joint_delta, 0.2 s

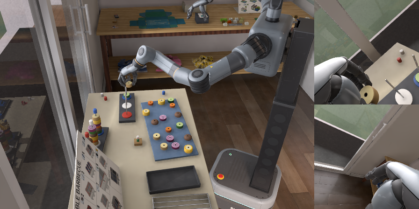R joints 50 92 -32 109 -98 71 -146, 542 -270 393, 0 0 -100, 100 0 0, 96, tips 17 -13 122, 29 106 123, 6 107 125, -18 107 121. L joints 42 60 -44 89 39 -70 63, 687 363 210, -1 0 -100, -90 -44 1, 31, tips 17 -23 124, 26 -70 125, 6 -71 124, -13 -42 56. Torso joints 735. Base. Camera -119 1554 1121, 38 -71 -60, -89 -46 -1

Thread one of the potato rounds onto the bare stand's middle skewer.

R500500500501501500501500 L556434475407485507486486t501490498i500505499m500504499r500500501 B500500500
